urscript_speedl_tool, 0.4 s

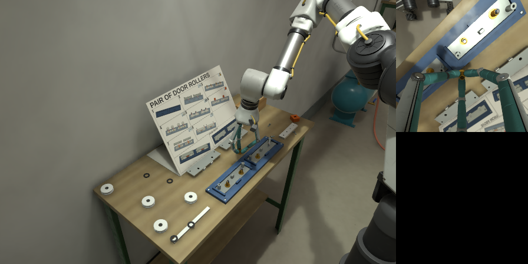R 150 729 867, -8 100 4, -92 -9 38, 8, tips 0 -10 199, 9 6 199, -8 4 199. Base. Camera 801, -1 60 80, 100 1 0

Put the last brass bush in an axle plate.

speedl(in_tool([-0.189, -0.135, -0.012, -0.02, 0.02, -0.11]), a=5)
rq_move(255)
set_thumb([0.000, 0.000, 0.000])
set_index([0.000, 0.000, 0.000])
set_middle([0.000, 0.000, 0.000])
set_base([0.000, 0.000, 0.000])
